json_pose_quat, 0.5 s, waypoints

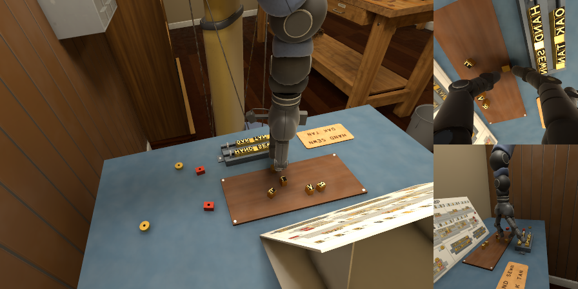R 298 -731 59, 0 0 -100, -22 98 0, 73, tips 0 -22 176, 15 21 178, -15 125 156. Base. Camera 353 -1179 528, -34 65 -68, 92 38 -10
{"arm": {"position": [0.298, -0.731, 0.059], "rotation": [0.000, -0.111, 0.994, 0.001], "gripper": 0.073, "thumb": [0.000, -0.022, 0.176], "index": [0.015, 0.021, 0.178], "middle": [-0.015, 0.125, 0.156]}, "base": [0.000, 0.000, 0.000]}

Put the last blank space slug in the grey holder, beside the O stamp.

{"arm": {"position": [0.296, -0.732, 0.036], "rotation": [-0.001, -0.092, 0.996, 0.002], "middle": [-0.015, 0.127, 0.155]}}
